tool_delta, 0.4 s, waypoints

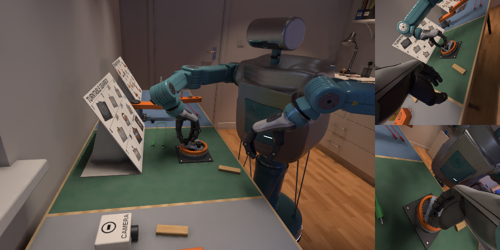R 13 372 757, 0 100 0, 86 -1 51, 25, tips 15 26 125, 24 66 125, 6 67 126. L 226 307 540, 0 100 0, 91 0 -42, 29, tips 15 -25 124, 24 -69 125, 6 -68 125. Base. Camera 440, 2 38 92, 100 -5 0

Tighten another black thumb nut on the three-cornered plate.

R500499500501500526492t500505499i500496500m500495499 L500500500500500500501t500500500i500501500m500500500 B500500500
